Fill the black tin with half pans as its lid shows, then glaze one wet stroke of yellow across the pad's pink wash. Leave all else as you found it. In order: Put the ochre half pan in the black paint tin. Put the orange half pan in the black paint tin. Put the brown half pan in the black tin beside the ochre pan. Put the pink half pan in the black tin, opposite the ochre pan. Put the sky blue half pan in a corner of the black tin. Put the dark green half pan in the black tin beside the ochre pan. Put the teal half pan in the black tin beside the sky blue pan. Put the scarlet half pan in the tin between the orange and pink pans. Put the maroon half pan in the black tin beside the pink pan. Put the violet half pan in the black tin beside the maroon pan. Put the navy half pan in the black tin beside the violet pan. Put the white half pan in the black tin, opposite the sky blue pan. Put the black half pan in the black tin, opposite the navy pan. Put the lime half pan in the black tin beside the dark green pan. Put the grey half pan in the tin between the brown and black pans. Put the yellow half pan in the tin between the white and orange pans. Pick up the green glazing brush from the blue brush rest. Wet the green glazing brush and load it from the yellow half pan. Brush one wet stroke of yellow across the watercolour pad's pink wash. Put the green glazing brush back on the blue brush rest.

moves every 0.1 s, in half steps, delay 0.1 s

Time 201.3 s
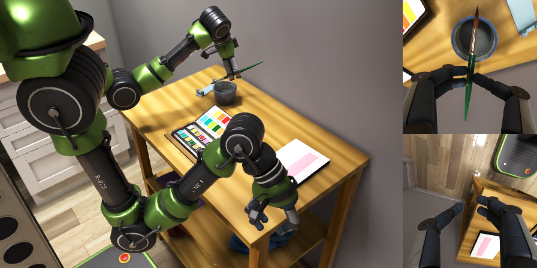C540 R524669367500600500416500554024t500479645i512521647m488520647e448674375 L517670521532594491500510600007t500512629i512489631m488488630e427652483

L532474495491514457500
L529474497491512461500
L522482496492510468500
L510496498495508479500
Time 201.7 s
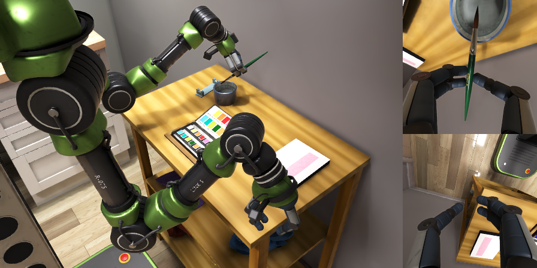C540 R524669367500600500416500554024t500479645i512521647m488520647e448674375 L524665520554582482512514598007t500512629i512489631m488488630e421656484

L496516500
L484536501
L478548499
L478546495
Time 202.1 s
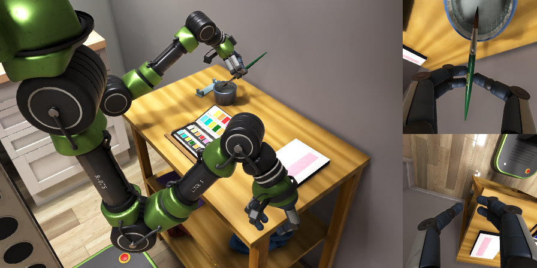C540 R524669367500600500416500554024t500479645i512521647m488520647e448674375 L523670520557580480515514598007t500512629i512489631m488488630e417659483

L480536494
L488522501
L494510511
L496502507
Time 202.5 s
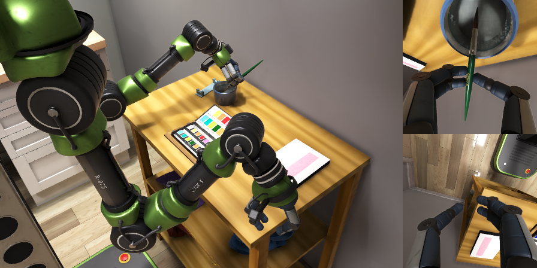C540 R524669367500600500416500554024t500479645i512521647m488520647e448674375 L521675520557580480515514598007t500512629i512489631m488488630e414661482

L499496497
L504482493
L511464497
L520444501
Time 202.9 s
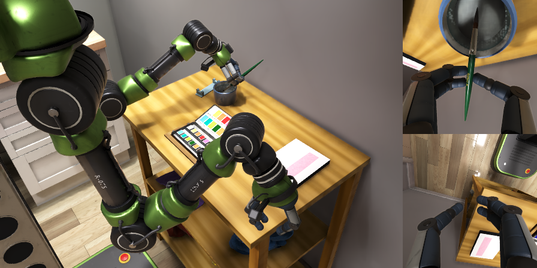C540 R524669367500600500416500554024t500479645i512521647m488520647e448674375 L522673520557580480515514598007t500512629i512489631m488488630e415661482

L521436500
L510452490500504500500
L493476474501508503500
L477496454500516504500
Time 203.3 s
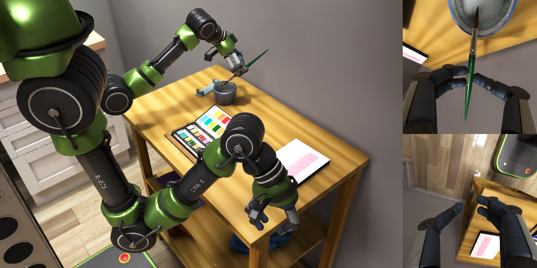C540 R525669367500600500416500554024t500479645i512521647m488520647e448674375 L524665519556580479516514598007t500512629i512489631m488488630e419658483

L464504436500522504500
L454510417502528505500
L446516401501534507500
L444520393502538508500
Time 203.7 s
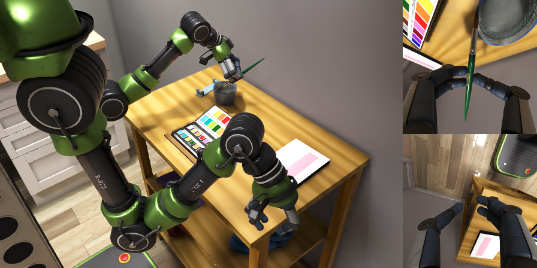C540 R524669367500600500416500554024t500479645i512521647m488520647e448674375 L517666505550582472531514594007t500512629i512489631m488488630e414662479

L442522392502538510500
L443524390502538508500m500504498
L443526390502540508500
L443526390502540508500
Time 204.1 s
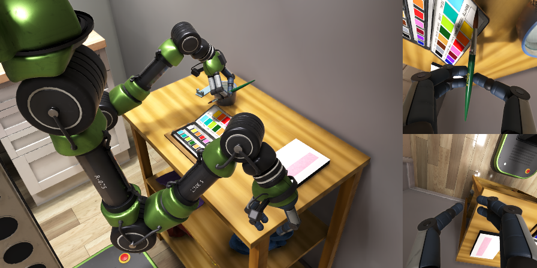C540 R524669367500600500416500554024t500479645i512521647m488520647e448674375 L507671485538585463551514585007t500512629i512489631m488489630e407667472

L441526394502538508500
L445524403503534506500
L455520415502530505500
L467516435503524504500
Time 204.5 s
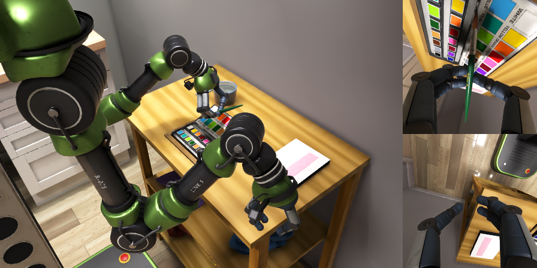C540 R524669367500600500416500554024t500479645i512521647m488520647e448674375 L499675470527587459566515574007t500512629i512489631m488489630e401669468

L476514456501518503500
L484512475
L492508489
L496504498
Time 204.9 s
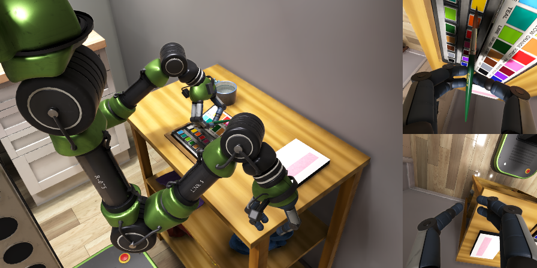C540 R524669367500600500416500554024t500479645i512521647m488520647e448674375 L495677462521588457572515567007t500512629i512489631m488489630e397671465

L497502501
L497502501
hold
hold
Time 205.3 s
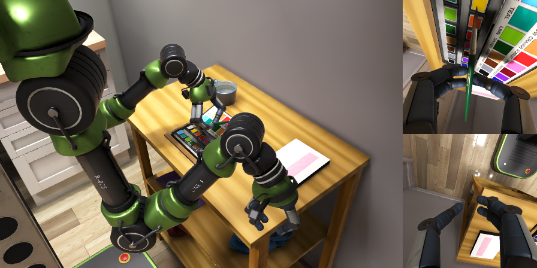C540 R524669367500600500416500554024t500479645i512521647m488520647e448674375 L495678462521588457572516567007t500512629i512489631m488489630e397671465

hold
hold
L501504503
L503508504
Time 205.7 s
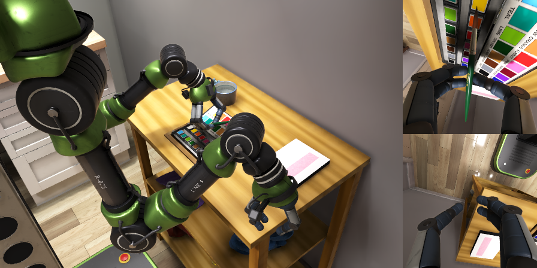C540 R524669367500600500416500554024t500479645i512521647m488520647e448674375 L495678462521588457572516567007t500512629i512489631m488489630e397671465

L503512504
L501512503
L501512503
L504510502
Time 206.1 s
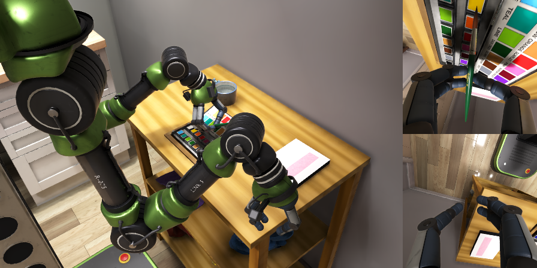C540 R524669367500600500416500554024t500479645i512521647m488520647e448674375 L496680462521588457572516567007t500512629i512489631m488489630e396671465

L499508502
L493502501
L490500497
L490498493
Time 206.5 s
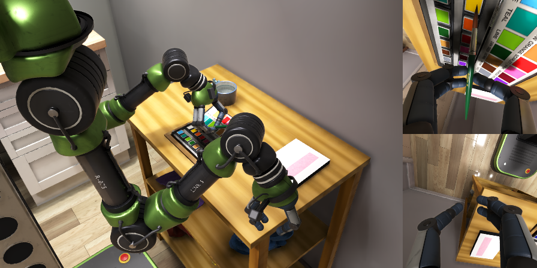C540 R524669367500600500416500554024t500479645i512521647m488520647e448674375 L496682463521588457572516567007t500512629i512489630m488489630e396671465

L498500492
L505500496
L507500504
L505498507
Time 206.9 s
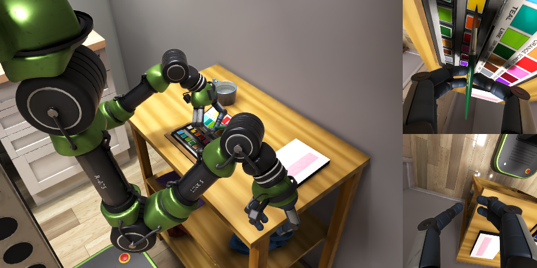C540 R524669367500600500416500554024t500479645i512521647m488520647e448674375 L496682462521588457572516567007t500512629i512489630m488489630e396671465

L496498507
L491498504
L488500496
L490500493
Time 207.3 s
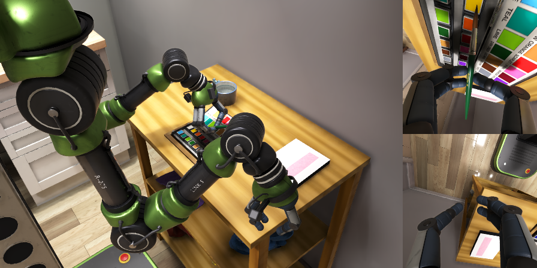C540 R524669367500600500416500554024t500479645i512521647m488520647e448674375 L496682462521588457572516567007t500512629i512489630m488489630e396671465

L498500492
L504498497
L507498504
L505498507
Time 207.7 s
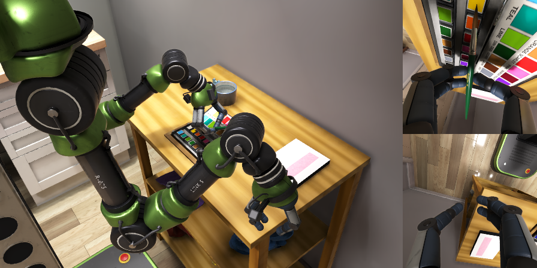C540 R524669367500600500416500554024t500479645i512521647m488520647e448674375 L496682462521588457572516567007t500512629i512489630m488489630e396671465

L498500508
L492500502
L488500496
L490498493
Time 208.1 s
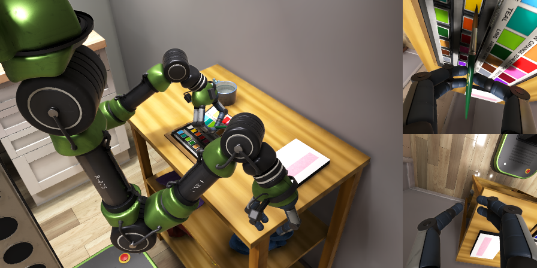C540 R524669367500600500416500554024t500479645i512521647m488520647e448674375 L496682462521588457572516567007t500512629i512489630m488489630e396671465

L499498493
L504498497
L507500504
L504500509
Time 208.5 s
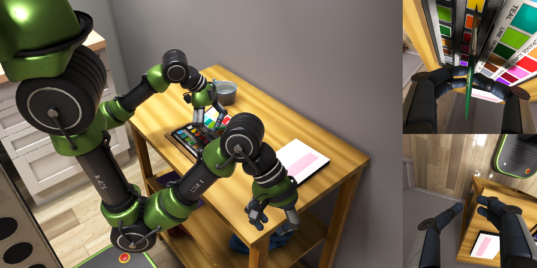C540 R524669367500600500416500554024t500479645i512521647m488520647e448674375 L496682462521588457572516567007t500512629i512489630m488489630e396671465

L498498508
L491496504
L491490500
L494484499
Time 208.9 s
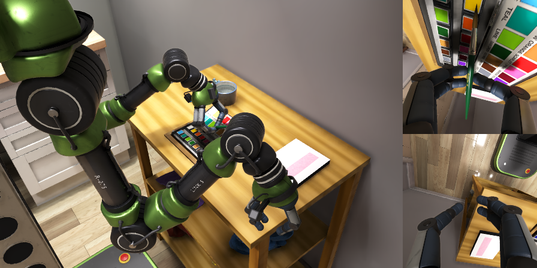C540 R524669367500600500416500554024t500479645i512521647m488520647e448674375 L496682463521588457572516567007t500512629i512489630m488489630e396671465

L496474500
L498470499
L508476493503502499500
L521484482505504496500
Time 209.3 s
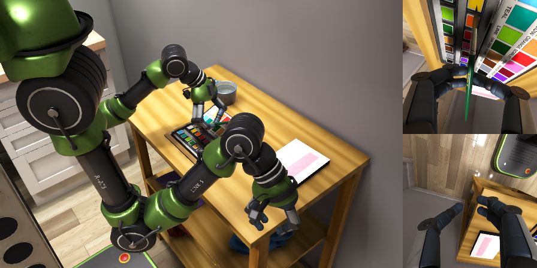C540 R524669367500600500416500554024t500479645i512521647m488520647e448674375 L496677462521588457572515567007t500512629i512489630m488489630e398670466

L540492467508506493500
L557492453512508490500
L577490437515512488500
L589490427517514484500
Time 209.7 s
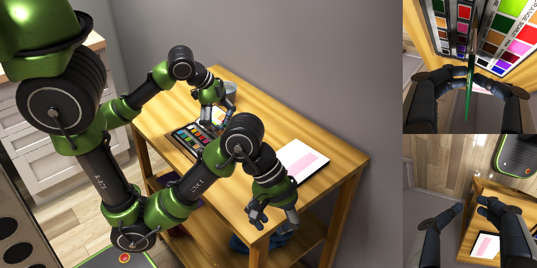C540 R524669367500600500416500554024t500479645i512521647m488520647e448674375 L506676455524589462576508564007t500512629i512489630m488489630e404668463

L599490421517516480500
L599490419516516479500
L599494419516516479500
L600498422516516479500
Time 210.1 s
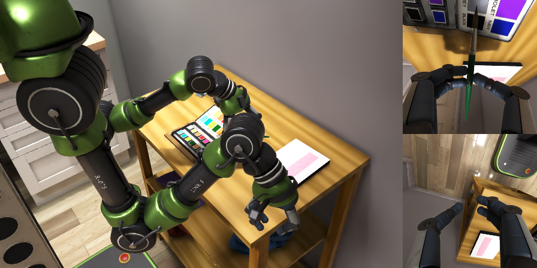C540 R525669367500600500416500554024t500479645i512521647m488520647e448674375 L523675441530590468582493556007t500512629i512489630m488489630e415663457

L600502422515516476500
L599504424513516475500
L591504431510514476500
L579504440509512480500
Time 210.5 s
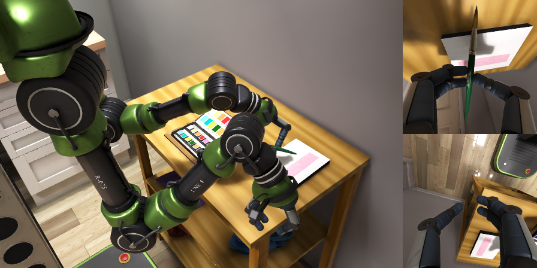C540 R525669367500600500416500554024t500479645i512521647m488520647e448674375 L541676428539588473585477547007t500512629i512489630m488489630e424657451

L558506454507510483500
L541506470504508488500
L520506483502504492500
L508506493
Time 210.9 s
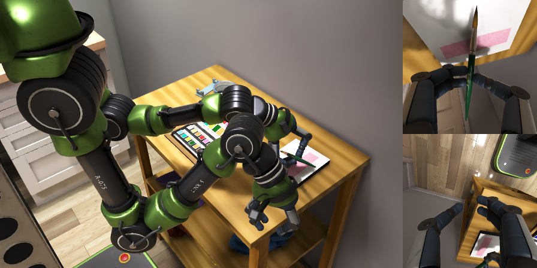C540 R524669367500600500416500554024t500479645i512521647m488520647e448674375 L550677421544586473586470542007t500512629i512489630m488489630e428652448

hold
L497504501
hold
hold
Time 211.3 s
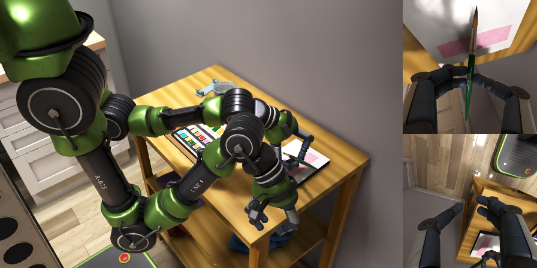C540 R524669367500600500416500554024t500479645i512521647m488520647e448674375 L551678421544586473585469542007t500512629i512489630m488489630e428653448

hold
hold
hold
L499502497
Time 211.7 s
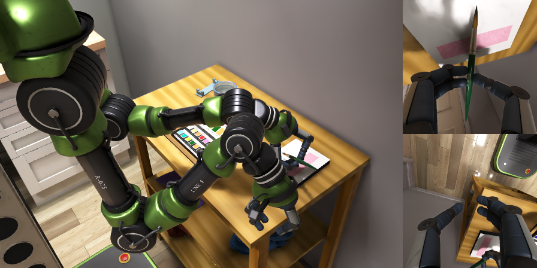C540 R524669367500600500416500554024t500479645i512521647m488520647e448674375 L551678421544586473585469542007t500512629i512489630m488489630e428653448

L504506493
L506508489
L509510487
L509510487
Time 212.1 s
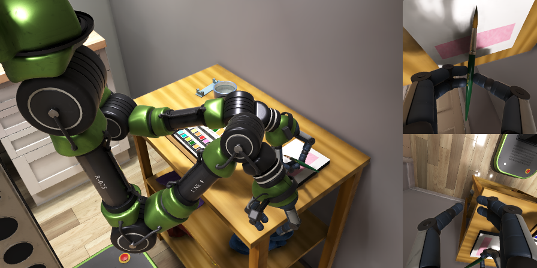C540 R524669367500600500416500554024t500479645i512521647m488520647e448674375 L552680420544586473585469542007t500512629i512489630m488489630e429652447

L509510487
L507510486
L507508486
L507504486
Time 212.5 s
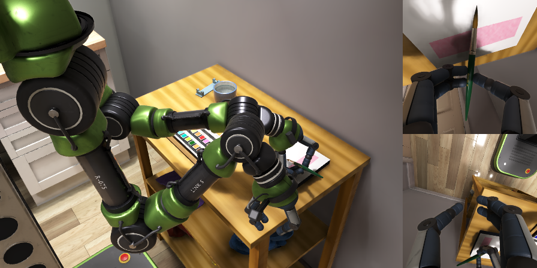C540 R524669367500600500416500554024t500479645i512521647m488520647e448674375 L554682417544586473585469542007t500512629i512489630m488489630e430650446

L507500486
L509500487
L509500487
L509498487
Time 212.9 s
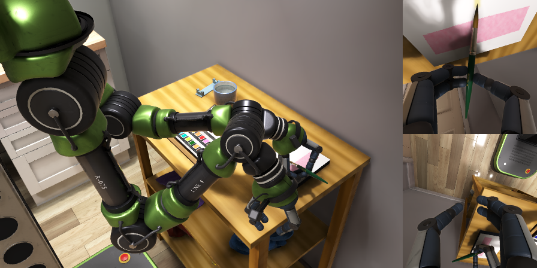C540 R524669367500600500416500554024t500479645i512521647m488520647e448674375 L556682415544586473585469542007t500512629i512489630m488489630e433648445

L509498487
L507498486
L507500486
L508498484i500502500m500504497
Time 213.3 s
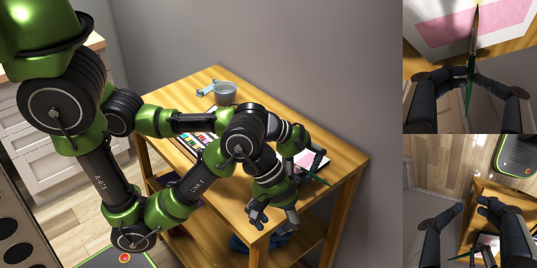C540 R524669367500600500416500554024t500479645i512521647m488520647e448674375 L558683412544586473585469542007t500512629i512489630m488489630e435645443

L509500487
L509498487
L509498487
L507498486
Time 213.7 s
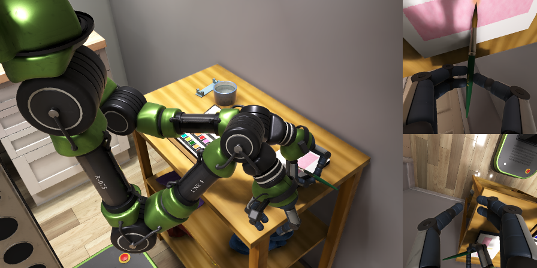C540 R524669367500600500416500554024t500479645i512521647m488520647e448674375 L560683410544586473585469542007t500512629i512488631m488489630e437642442

L507500486
L507498486
L509498487
L509500487
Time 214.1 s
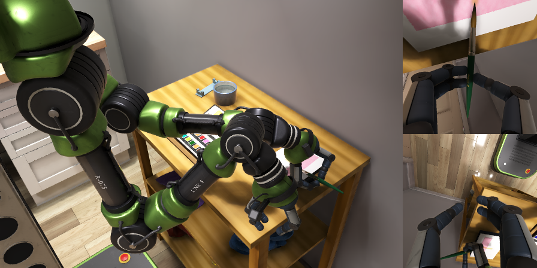C540 R524669367500600500416500554024t500479645i512521647m488520647e448674375 L562683407544586473585469542007t500512629i512488631m488489629e439639440

L509498487
L507498486
L507498486
L507498486
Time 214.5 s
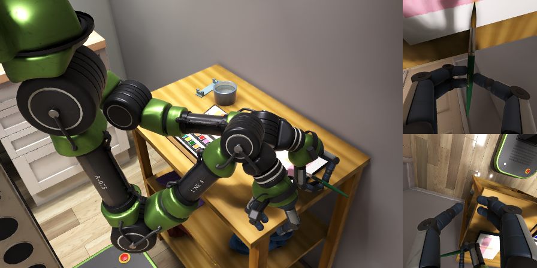C540 R524669367500600500416500554024t500479645i512521647m488520647e448674375 L564683405544586474585469542007t500512629i512488631m488489629e441636439

L507498486
L507488488
L505480491
L503468495
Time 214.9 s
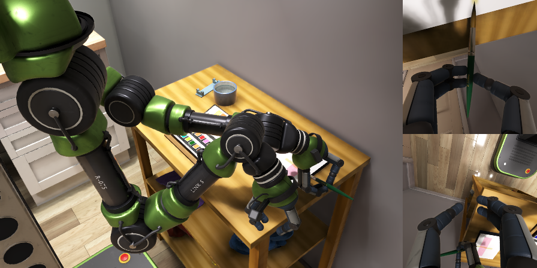C540 R525669367500600500416500554024t500479645i512521647m488520647e448674375 L566682402544586473585469542007t500512629i512488631m488489629e444632437

L501462498i500504498m500503499
L493470510499496502500
L482482525501492503500
L471492546503486506500
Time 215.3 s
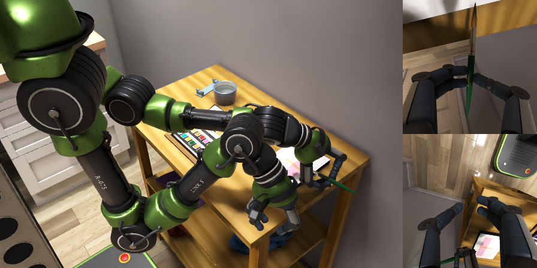C540 R524669367500600500416500554024t500479645i512521647m488520647e448674375 L565677404544586474585469543006t500512629i512489631m488489630e443633437

L459492564505480507500
L448492586506472510500
L439490601505466512500
L435490610504464514500
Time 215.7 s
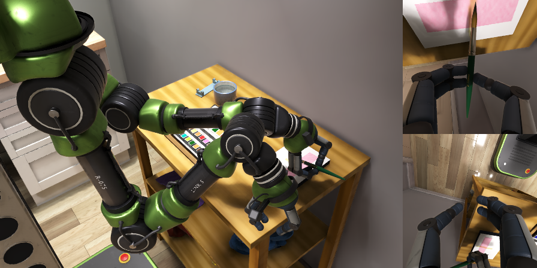C540 R524669367500600501416500554024t500479645i512521647m488520647e448674375 L558676417543589483579472555006t500512629i512489631m488489630e438642441

L433490614503462515500
L433492614503462515500
L435490615503462515500
L433492614501462516500
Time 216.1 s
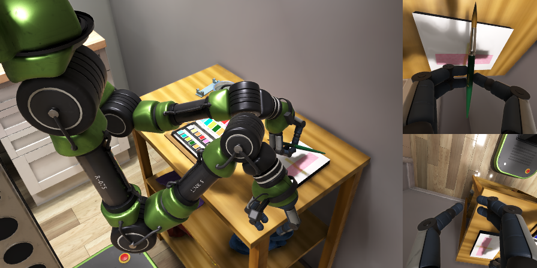C540 R524669367500600501416500554024t500479645i512521647m488520647e448674375 L546675437537593494567478571006t500512629i512489631m488489630e432649447

L435492615501462516500
L435494615499462515500
L435494615499462515500
L435492615498460517500
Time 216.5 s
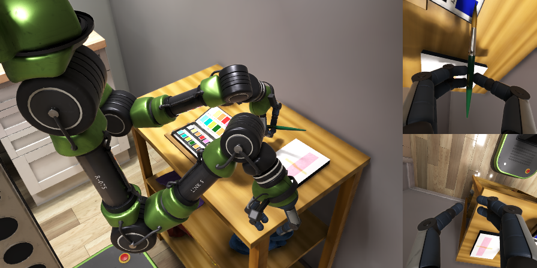C540 R524669367500600501416500554024t500479645i512521647m488520647e448674375 L535674457530595500551484585006t500512629i512489631m488489630e429653453

L435494615498460517500
L435494615496460516500m500502500
L435496615494460515500
L435496615494460515500
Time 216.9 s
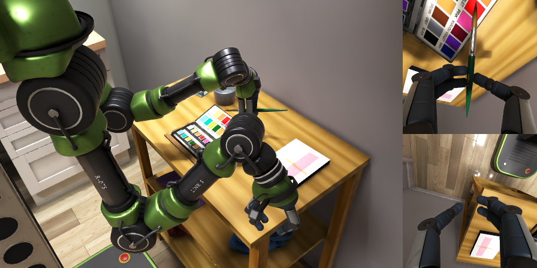C540 R524669367500600501416500554024t500479645i512521647m488520647e448674375 L524673477520598504530490595007t500512629i512489631m488489630e428654460

L435498615493460514500
L435500615493462514500
L435502615491460513500
L434504617491460513500
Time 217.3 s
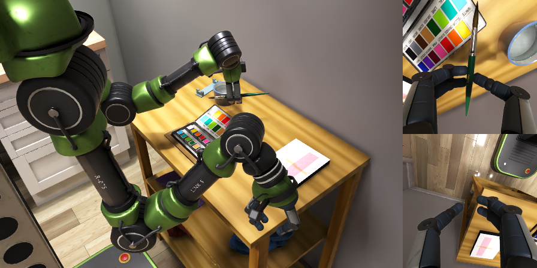C540 R524669367500600501416500554024t500479645i512521647m488520647e448674375 L513674497511599502508497600007t500512629i512489631m488489630e427655469

L435504617490460510500
L436508616490460510500
L435512615488458510500
L436518613488458510500
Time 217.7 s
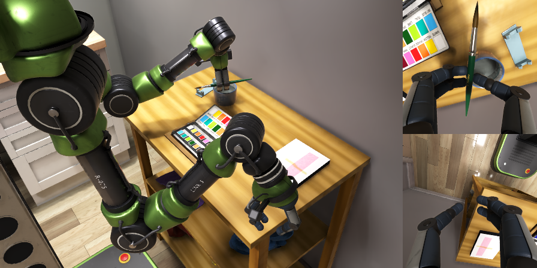C540 R524669367500600501416500554024t500479645i512521647m488520647e448674375 L503675515505600498486502599007t500512629i512489631m488489630e426654476

L437524611488458510500
L440532609486458509500
L442540605487458507500
L447542596488462505500
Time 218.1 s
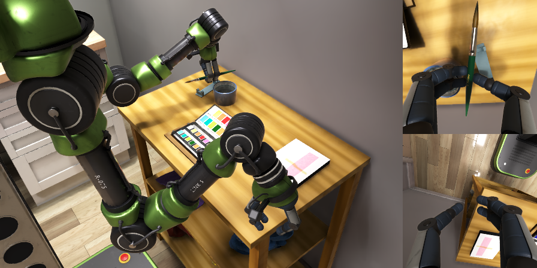C540 R524669367500600500416500554024t500479645i512521647m488520647e448674375 L491681536501599490458510590007t500512629i512489631m488489630e425652490

L454540582489466503500
L463534562492474502500
L473526542495482502500
L485516524
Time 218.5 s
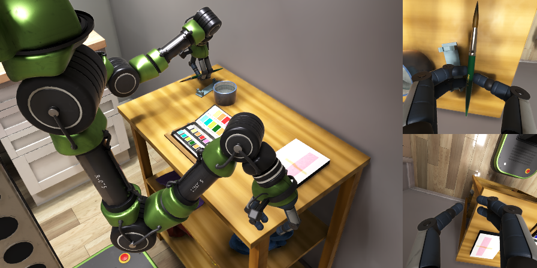C540 R524669367500600500416500554024t500479645i512521647m488520647e448674375 L485687548501599484444514582007t500512629i512489631m488489630e423650496

L493510510500496500500
L497506501
L498504499
L498502499
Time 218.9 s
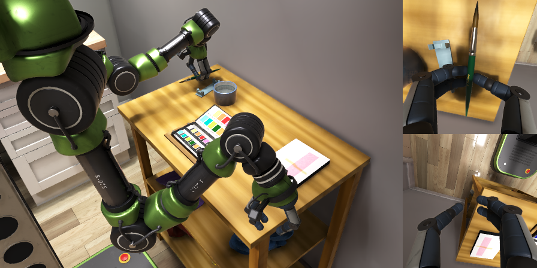C540 R524669367500600500416500554024t500479645i512521647m488520647e448674375 L484689550501599484441514580007t500512629i512489631m488489630e423650498

hold
hold
hold
hold
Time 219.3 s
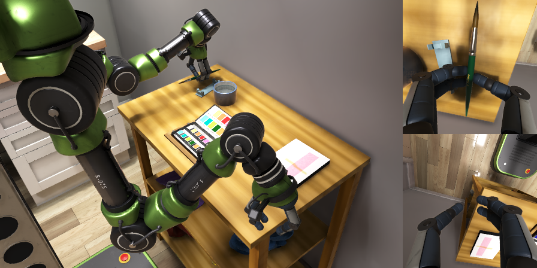C540 R524669367500600500416500554024t500479645i512521647m488520647e448674375 L484689550501599484441514580007t500512629i512489631m488489630e423650498

L496500500506498492500
L496502500510498485500
L496508500510498485500
L497512501507498490500
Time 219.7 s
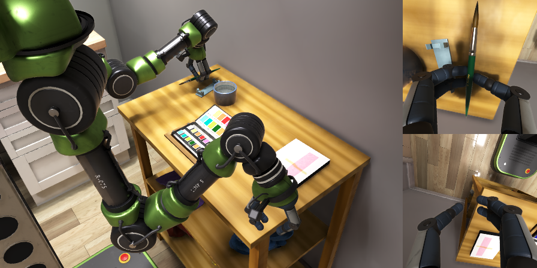C540 R524669367500600500416500554024t500479645i512521647m488520647e448674375 L484690550507599488441514580007t500512629i512489631m488489630e421652497

L497516501
L498518499501500498500t500497499i500504497m500503498
L498516499
L498512499t500498499i500503498
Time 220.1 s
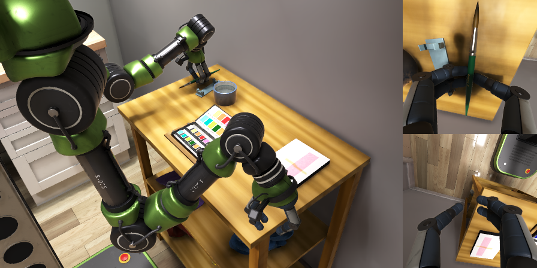C540 R524669367500600500416500554024t500479645i512521647m488520647e448674375 L484693550509599490441514580006t500513629i512489630m488489630e418654495

Lt500499500i500501500m500501500
L498504499t500501500i500499501m500499501
Lt500502500i500497501m500497501
Lt500503499i500496500m500496500
